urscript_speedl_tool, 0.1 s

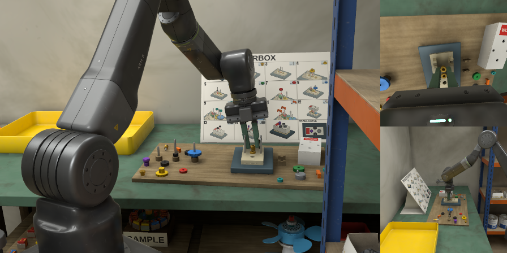R 155 403 1124, 16 99 -2, 97 -16 -17, 14. Base. Camera 467, -1 30 96, 100 4 0

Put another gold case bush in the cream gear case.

speedl(in_tool([0.004, 0.006, 0.006, 0.30, -0.01, 0.00]), a=5)
rq_move(255)
set_base([0.000, 0.000, 0.00])
